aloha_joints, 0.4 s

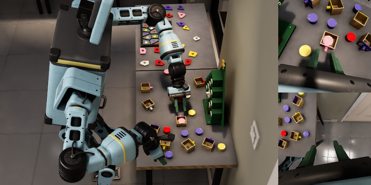R joints 75 96 -71 134 76 -63 27, 349 -401 200, 34 8 -94, 25 -97 0, 50. L joints 99 20 -120 90 94 -25 -16, 467 -16 52, 8 -55 -83, -99 -15 0, 30. Torso joints 490. Base. Camera 283 -1342 1639, -1 67 -74, 100 -1 -3
[1.720, 0.347, -2.087, 1.573, 1.643, -0.443, -0.276, 0.27, 1.316, 1.678, -1.237, 2.345, 1.327, -1.099, 0.476, 0.46, 0.490, 0.000, 0.000, 0.000]

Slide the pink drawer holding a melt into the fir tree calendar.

[1.639, 0.386, -1.976, 1.513, 1.813, -0.552, -0.646, 0.27, 1.315, 1.678, -1.238, 2.345, 1.327, -1.099, 0.477, 0.46, 0.490, 0.000, 0.000, 0.000]
